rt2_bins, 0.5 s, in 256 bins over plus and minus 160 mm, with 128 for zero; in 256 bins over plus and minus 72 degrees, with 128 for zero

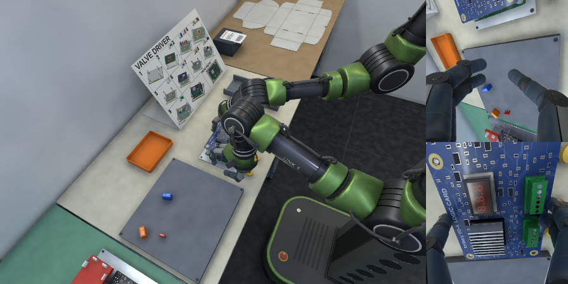R 510 8 46, 0 0 -100, -100 0 0, 124, tips 0 -71 146, 12 70 147, -12 70 146. L 459 176 123, 48 -6 -88, -82 33 -47, 29, tips 0 24 145, 12 -22 146, -12 -22 146. Base. Camera 283 507 766, 30 -50 -81, -88 -46 -5

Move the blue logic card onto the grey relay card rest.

0 128 128 140 128 128 128 35 128 128 128 128 128 128 128 128 128 128 128 128 128 128 128 197 128 128 128 128 128 128 128 128 128 128 128 128
